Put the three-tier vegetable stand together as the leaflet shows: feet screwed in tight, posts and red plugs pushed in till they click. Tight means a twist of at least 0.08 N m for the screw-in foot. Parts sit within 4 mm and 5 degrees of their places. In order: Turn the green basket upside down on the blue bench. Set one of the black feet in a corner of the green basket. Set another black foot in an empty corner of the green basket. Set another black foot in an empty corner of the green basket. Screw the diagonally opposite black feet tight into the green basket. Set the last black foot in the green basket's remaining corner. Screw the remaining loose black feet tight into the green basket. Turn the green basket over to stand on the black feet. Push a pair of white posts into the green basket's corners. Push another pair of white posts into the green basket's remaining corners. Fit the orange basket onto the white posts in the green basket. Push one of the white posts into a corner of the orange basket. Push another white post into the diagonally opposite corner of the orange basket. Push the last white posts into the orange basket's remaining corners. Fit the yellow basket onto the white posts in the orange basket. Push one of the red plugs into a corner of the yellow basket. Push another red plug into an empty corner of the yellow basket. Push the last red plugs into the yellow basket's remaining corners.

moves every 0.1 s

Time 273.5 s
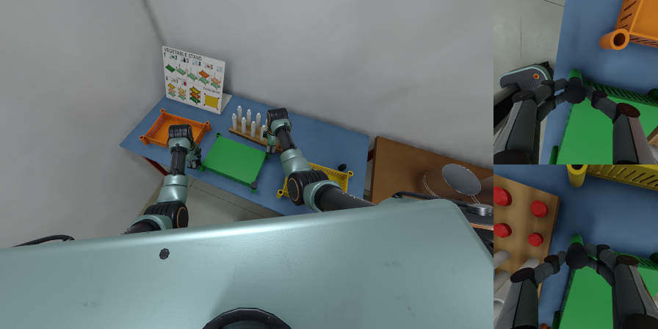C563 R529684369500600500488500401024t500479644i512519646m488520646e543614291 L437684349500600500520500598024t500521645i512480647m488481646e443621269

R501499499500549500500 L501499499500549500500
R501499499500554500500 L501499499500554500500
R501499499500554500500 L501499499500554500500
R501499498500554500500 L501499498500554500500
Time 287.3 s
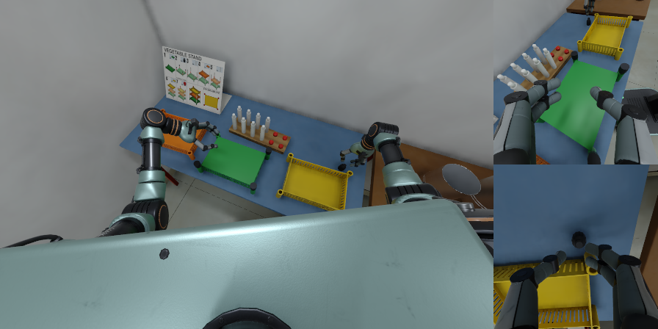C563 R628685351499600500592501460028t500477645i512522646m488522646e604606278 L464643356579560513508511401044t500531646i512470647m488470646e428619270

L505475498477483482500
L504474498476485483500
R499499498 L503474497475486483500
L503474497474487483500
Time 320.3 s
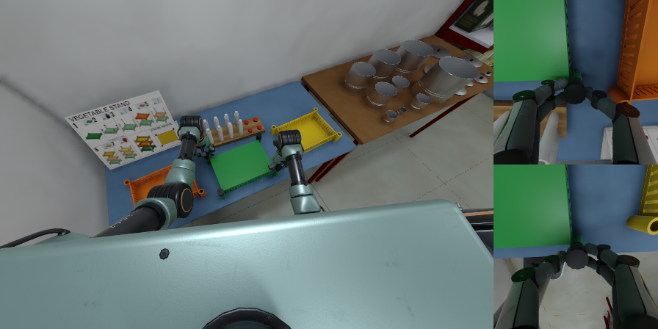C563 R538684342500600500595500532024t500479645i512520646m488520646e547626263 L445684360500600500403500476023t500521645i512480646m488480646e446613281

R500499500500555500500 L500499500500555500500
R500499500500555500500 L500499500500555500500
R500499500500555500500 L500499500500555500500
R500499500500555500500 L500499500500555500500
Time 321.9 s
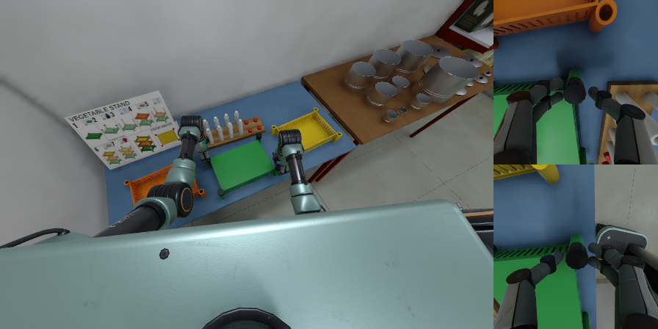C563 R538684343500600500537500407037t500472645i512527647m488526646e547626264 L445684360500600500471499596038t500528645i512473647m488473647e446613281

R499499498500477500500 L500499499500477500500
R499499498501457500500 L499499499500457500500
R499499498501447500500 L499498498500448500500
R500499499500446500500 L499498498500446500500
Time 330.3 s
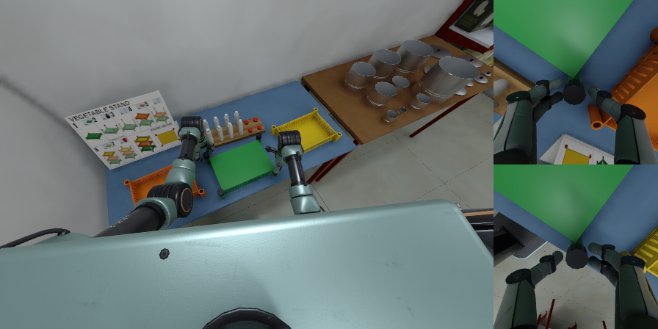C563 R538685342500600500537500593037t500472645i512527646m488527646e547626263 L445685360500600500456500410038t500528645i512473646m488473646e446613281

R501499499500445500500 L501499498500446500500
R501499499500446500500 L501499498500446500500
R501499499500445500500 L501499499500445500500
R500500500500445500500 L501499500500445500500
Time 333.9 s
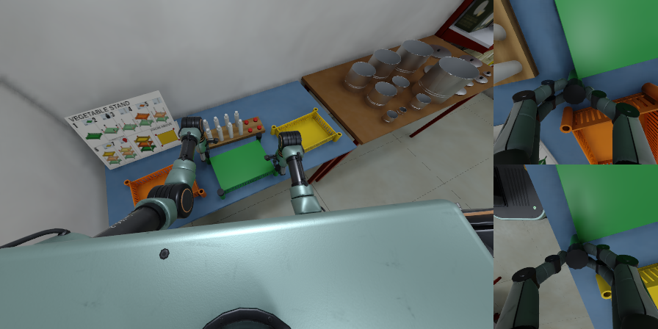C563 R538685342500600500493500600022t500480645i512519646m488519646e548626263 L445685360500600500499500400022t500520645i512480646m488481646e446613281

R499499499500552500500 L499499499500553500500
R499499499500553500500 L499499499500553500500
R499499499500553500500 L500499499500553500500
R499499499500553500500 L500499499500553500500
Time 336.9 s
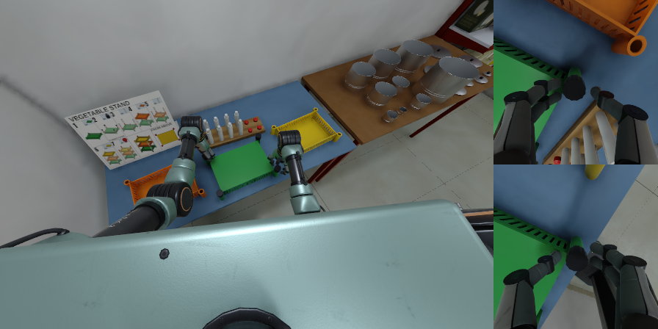C563 R538684343500600500581500442043t500469645i512529647m488530647e547626263 L445683360500600500424500564044t500531645i512470647m488470646e446613281

R499473499500496501500t500487500i500513500m500512500 L500474495498494498500t500513500i500487500m500487501
R498476498500491502500t500480500i500521500m500520500 L498480491496486497500t500521500i500479500m500479500
R495483497500483505500t500475500i500526500m500525500 L496488487493478496500t500525500i500475500m500475500
R492489497501475507500t500473500i500526499m500526499 L496496484491473494500t500527500i500475500m500473500
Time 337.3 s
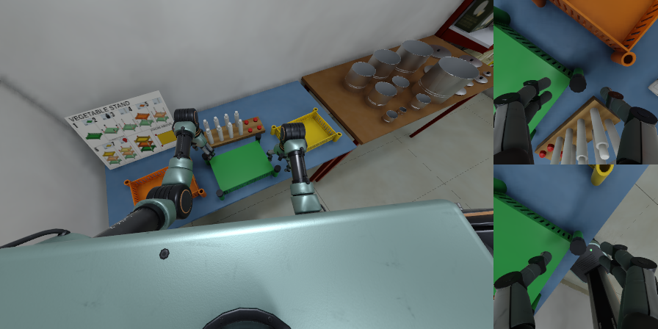C563 R536674342496600500589504454081t500450646i512549647m488548647e547626264 L444675357504600495413506548082t500551646i512451647m488451647e445614280

R491492496502471508500t500483500i500519499m500520499 L495500483491470494500t500518500i500481500
R490492496502469508500t500489499i500511499 L495502481491469494500t500510499i500489499
R490492495503469508500t500495500 L495502481491469493500
R491491495504469509500 L495502481490469493500
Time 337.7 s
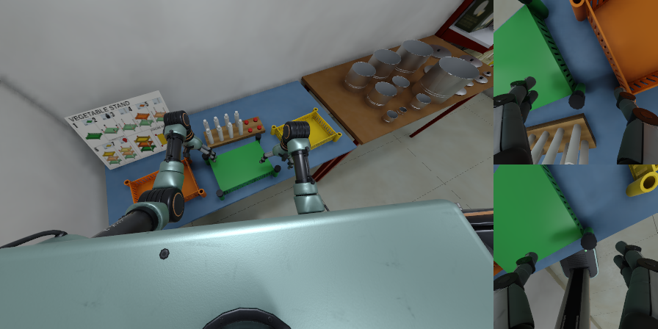C563 R532670341484599499599516498119t500432645i512567647m488567647e549626263 L443676349518597487402519503119t500568646i512433647m488433647e439616278

R492491495505469509500t500499500 L495502481490469493500t500501500m500499499
R492493496506470508500 L495502481491469494500
R491498496507470509500 L495503480490468494500
R491504495508471509500 L495502481491469493500
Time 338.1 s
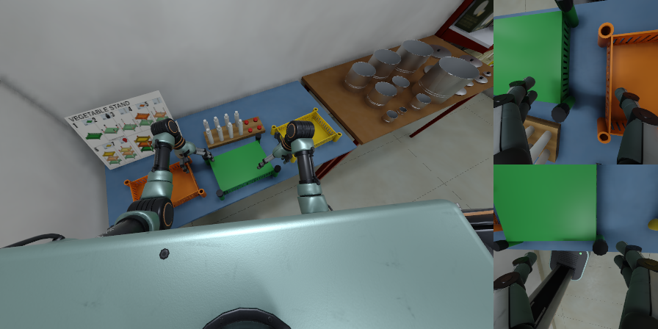C563 R528668339472596498586526544120t500431646i512568646m488568647e552627263 L441677341534593485414524455120t500569645i512432646m488432646e431619271

R492509496509470509500 L495502481491469493500
R492511496509470509500 L495502480491469493500
R492511496510472509500 L496502481491470494500
R493511497511472510500 L496502480490470494500
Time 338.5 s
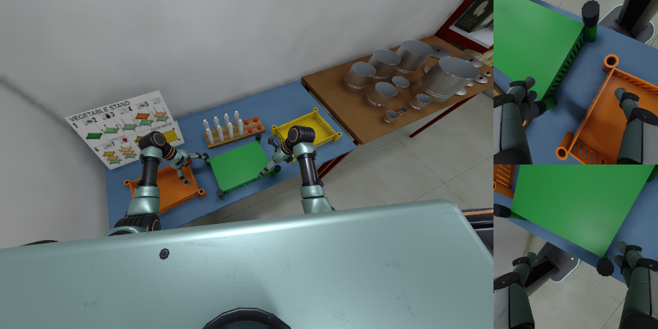C563 R524673338461592496554527580120t500431646i512568646m488568647e555627262 L439678333549587493447523418120t500569645i512432646m488432646e423623259

R493510497513473510500 L496502480490469493500
R493510496514473510500 L496503480491469493500
R494510495515473511500 L496503480491469494500
R495510496515474511500 L496502480491469494500
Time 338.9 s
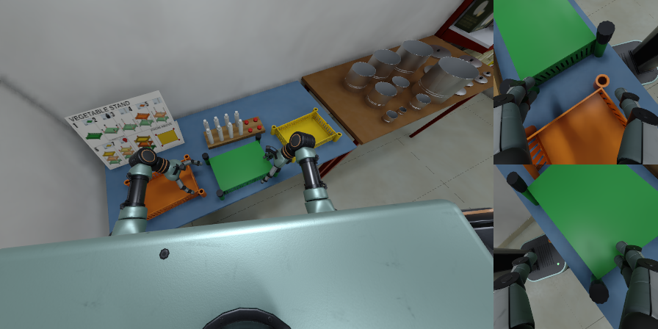C563 R520677337449586495513514598120t500431646i512568646m488568647e559627260 L438680325557582505492512401120t500569645i512432646m488432646e416624244

R496508497514478509500 L497501483492473494500
R497506498512483507500 L497501486494478495500
R498503498507490504500 L499501492497488497500
L500500497499496499500
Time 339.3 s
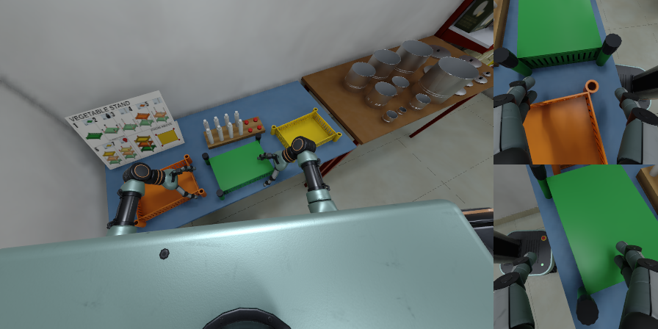C563 R519680336442581495488498599120t500431646i512568646m488568647e561627260 L436680320559579517523503403120t500569645i512432646m488432646e411623232

R500499500500500501500
hold
R501499499
hold
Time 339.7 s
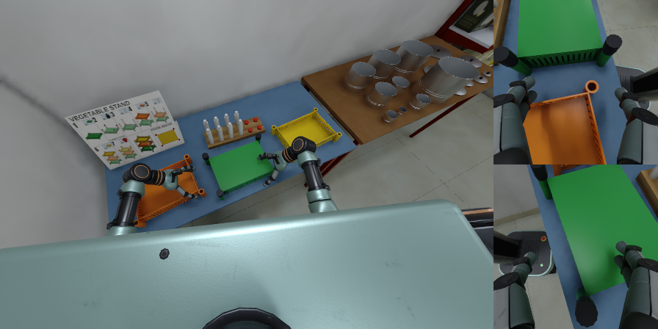C563 R518680336441580494487497599120t500431646i512568646m488568647e561627260 L436680320559579517525502403120t500569645i512432646m488432646e411623232

hold
hold
R501499499
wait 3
R501497499 L501497499
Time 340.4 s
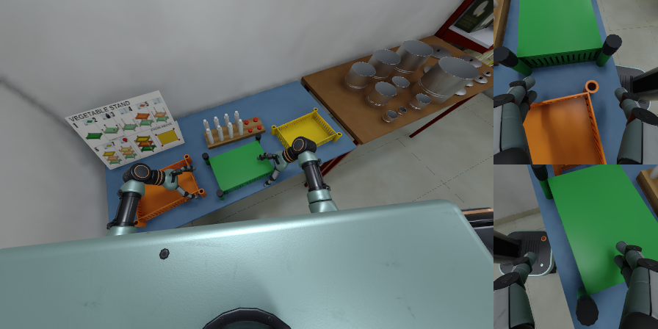C563 R519680336441580494487497599120t500431646i512568646m488568647e561627260 L436680320559579517525502403120t500569645i512432646m488432646e411623232

R501491499e500492501 L501491499e500492501
R500483499e499483501 L500482499e500483501
R500476499e499478501 L500476499e499478501
R500474499e500479501 L500474499e499479500
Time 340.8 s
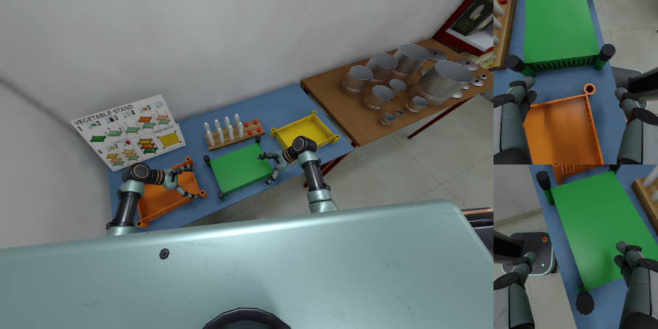C563 R519679336441580495487497599120t500431646i512568646m488568647e561628260 L436679320559579517525502403120t500569645i512432646m488432646e411624232

R501476499e500479501 L500476499e499479501
R501479499e500479501 L500478499e500479501
R500480499e499479501 L501480499e501479501
R500486499e499480501 L501486499e503481502
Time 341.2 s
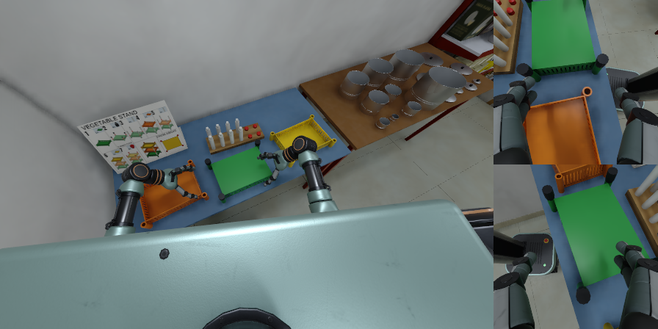C563 R519679336441580494487497599120t500431646i512568646m488568647e562627260 L436679320559579517525502403120t500569645i512432646m488432646e411623232

R501494499 L501494499
hold
hold
hold
hold
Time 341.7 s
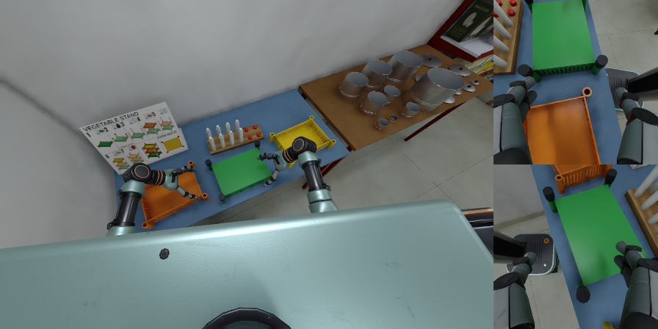C563 R519680336441580494487497599120t500431646i512568646m488568647e562627260 L436680320559579517525502403120t500569645i512432646m488432646e412623232

B501499501
R500499499 B504492506
B510480516
B517468526
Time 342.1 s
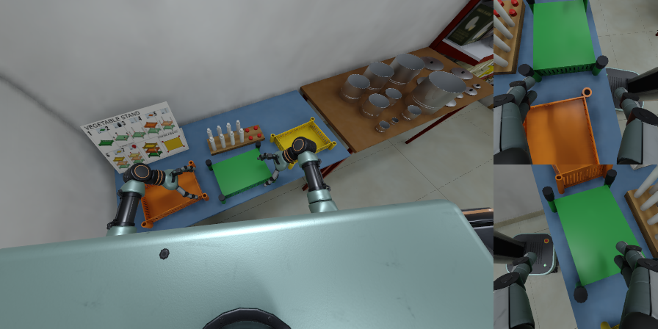C562 R520680337441581495487497599120t500431646i512568646m488568647e564627262 L437680321560578517525503403120t500569645i512432646m488432646e414623233

B522458533
B526452538
B528448542
B528448543
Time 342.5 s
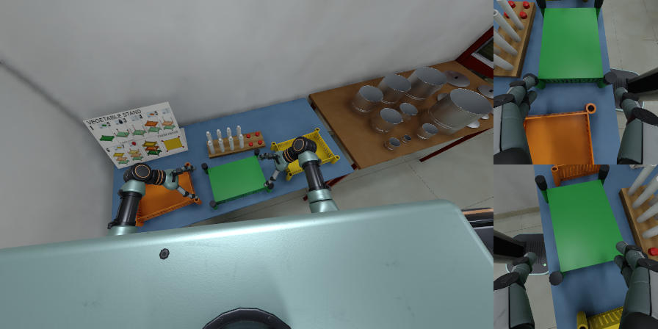C563 R519680336441580495487497599120t500431646i512568646m488568647e561627261 L436680320559579517525502403120t500569645i512432646m488432646e411623232

B525453538
B522460533
B516471524
B509483514
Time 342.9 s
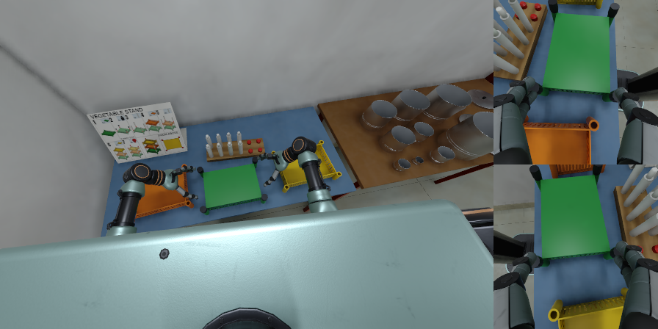C563 R518680335441580494487497599120t500431646i512568646m488568647e560627259 L436680320559579517525502403120t500569645i512432646m488432646e410623231

L496499497
hold
hold
hold
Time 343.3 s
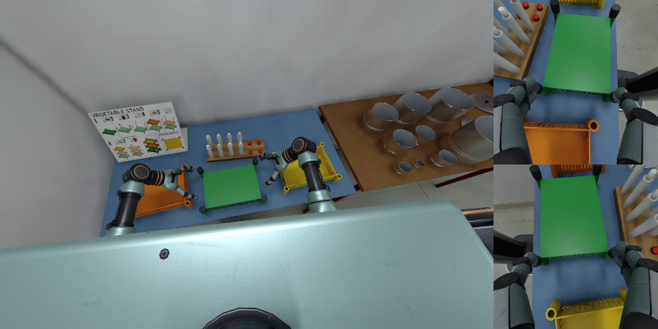C563 R519680336441581495487497599120t500431646i512568646m488568647e562627260 L437680320559579517525502403120t500569645i512432646m488432646e412623232

hold
hold
hold
hold
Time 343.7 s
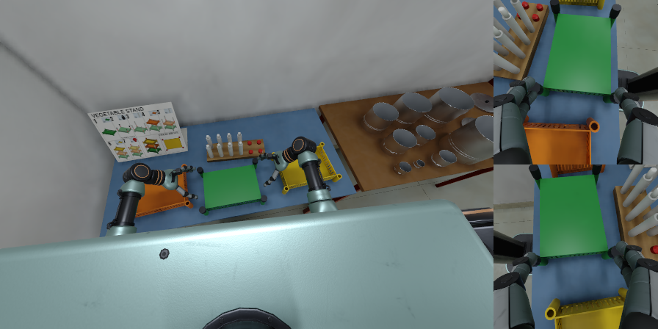C563 R518680336441580494487497599120t500431646i512568646m488568647e561627260 L436680320559579517525502403120t500569645i512432646m488432646e411623231

hold
hold
R500508499 L500508499
R501518499 L501518500
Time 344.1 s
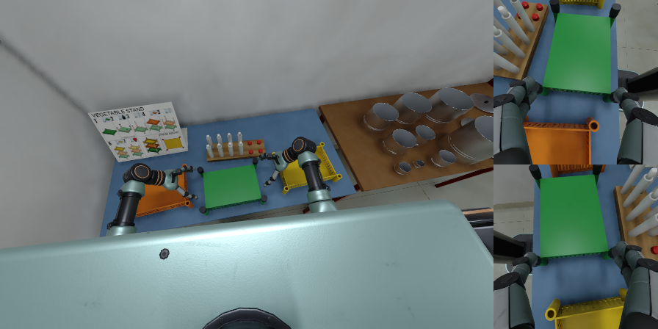C563 R519682336441581495487497599120t500431646i512568646m488568647e561627260 L436682320559579517525502403120t500569645i512432646m488432646e412623232

R501525499 L502524500
R501527499 L501527499
R500522498500501500500 L500523499
R500515497 L500515499500501500500
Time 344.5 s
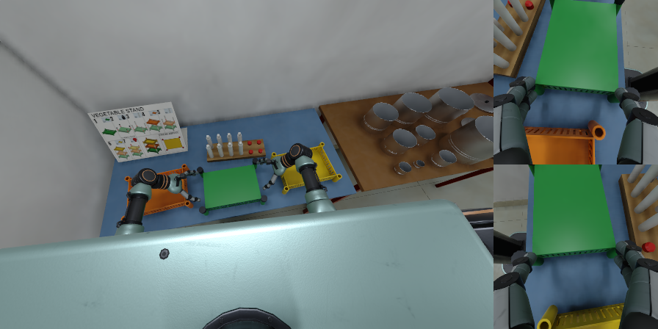C563 R519693335441580494487498599120t500431646i512568646m488568647e561627261 L436693320560579517525502403120t500569645i512432646m488432646e415625235

R500508498 L500507499
R501503499 L500503499
R501500499
hold
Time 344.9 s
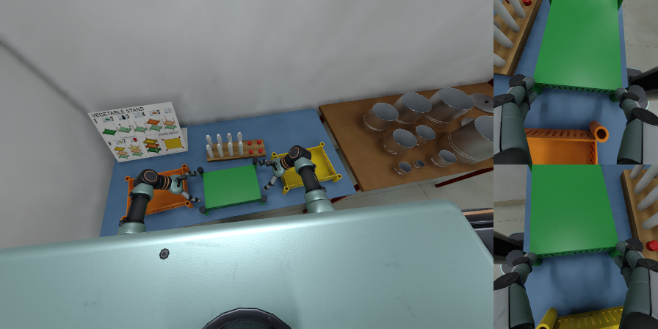C563 R519695335441580495488497599120t500431646i512568646m488568647e560627262 L436695320560579516524502403120t500569645i512432646m488432646e416625236

hold
R500510499 L501510499
R500520500 L501521498
R501526500 L500526499
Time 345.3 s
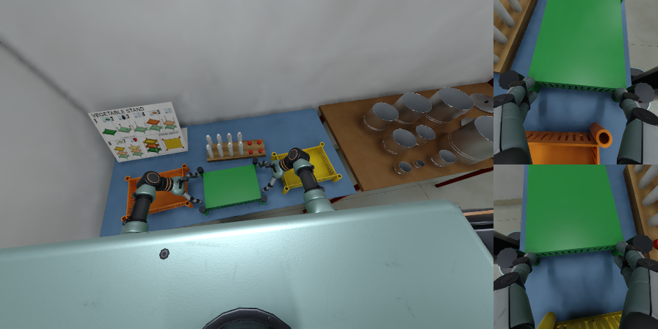C563 R519701336441580495488497599120t500431646i512568646m488568647e560627264 L437701320560578516524502403120t500569645i512432646m488432646e417625238

R501527501 L500527500501499501500
R500524500 L501524499
R499519499501500499500 L502520499
R497514498 L504514499
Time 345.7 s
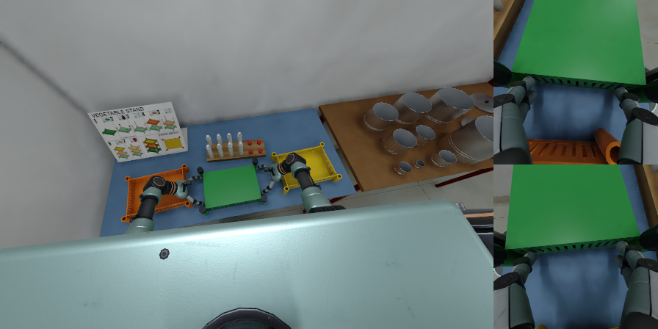C563 R519710335441581495487497599120t500431646i512568646m488568647e559626268 L437711320559579517524503403120t500569645i512432646m488432646e419625242

R495508498 L506508500
R493504498 L507504500
R492500498 L509500501
R492499497t500501500
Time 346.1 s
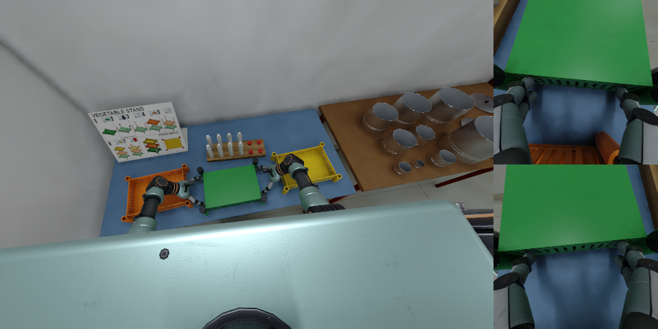C563 R518713336442582495487497599121t500430645i512568646m488568647e557625270 L438713320558580517524503403121t500570645i512431646m488432646e421626244

Lt500499500i500501501
Ri500499501
Rt500501501
R492498498500500502500 L509498501t500499501i500502501
R492491498t500502501 L509491501
R492482498500500503500 L509482501500500498500t500498501
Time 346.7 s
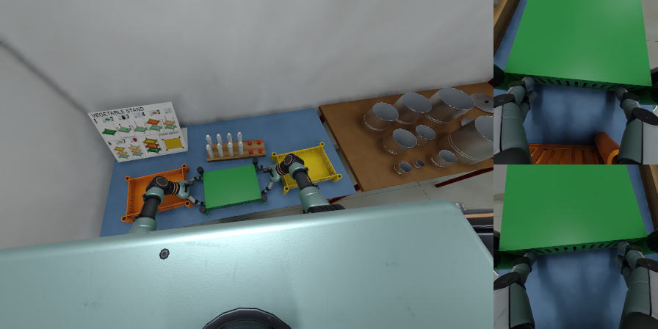C563 R518713335442581495487497599121t500431646i512569646m488568647e558626269 L438713320558580517524503403121t500569645i512431646m488432646e421626243

R492471497499500505500i500498501 L509471500500500495500i500503501
R494463495497500508500 L511463499500500492500t500499500
R499458494492501511500i500497501 L515458499496500488500
R503458494486501514500 L518457500491501484500i500504501
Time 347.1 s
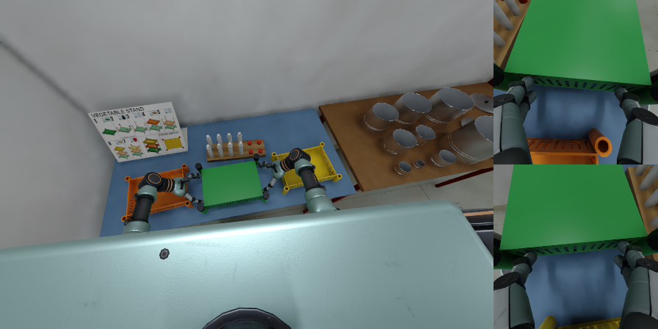C563 R519698335436576491487501599121t500431645i512569647m488568647e562626265 L439698320565575515524499403121t500569645i512431646m488432646e417625239

R503462496482502515500 L518461501488500482500
R502469495480503514500i500497501 L518468502485499481500i500504502
R500475494479504513500 L517475502484499482500i500504502
R499479493479505511500i500497501 L515479501483498483500t500498501
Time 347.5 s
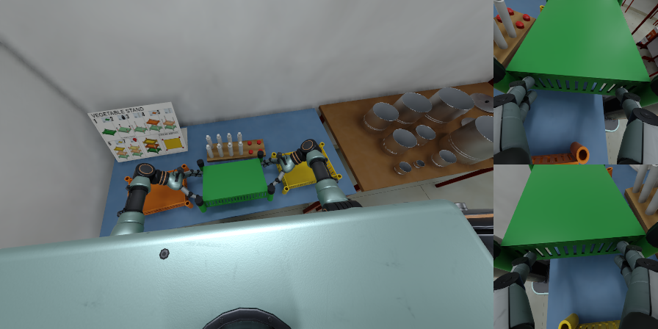C563 R524685332423558474489527596121t500430645i512569647m488568647e569623272 L443685319581559501520473406121t500570645i512431647m488432646e414623245

R498482492479506510500 L515481500482498484500i500505501
R498484492478507510500 L516483500482497485500
R498486492479508510500i500496501 L516486501482496486500
R498488492479508509500t500503501 L515488501482496487500t500497501
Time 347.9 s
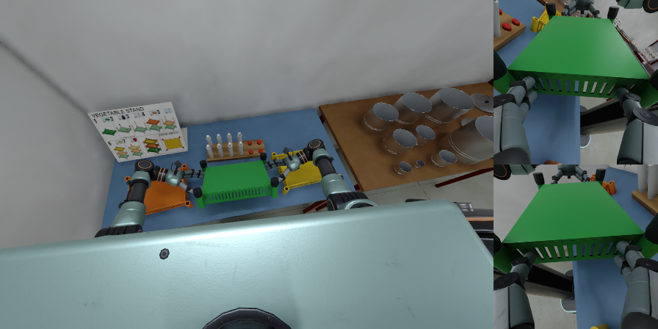C563 R527678330414538467492554583121t500430645i512569647m488568647e572621278 L446678319592539491515446417122t500571645i512432646m488432646e414622255

R497489492479509508500 L515489501481496487500
R497490492480509506500 L515490500481495489500t500496502
R496491491479509506500 L514491499481495490500i500505502
R495492491479510506500 L513492499481494490500t500496502
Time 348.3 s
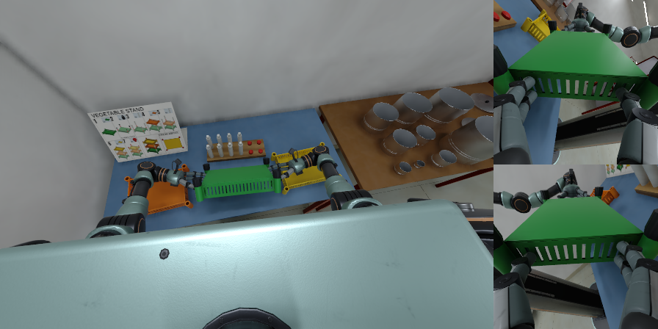C563 R529675328407521469495575566121t500430645i512569646m488568647e575620278 L448675319597522489510425434122t500570645i512432646m488432646e415620261

R495493491479510505500t500503501 L513493499480493491500t500496501
R495494492479510504500t500503501i500495501 L513494499480493492500t500496501
R495495492480511504500 L513494499480494494500
R494495492480511503500t500504501i500495502 L512495498480493494500t500496501i500506502
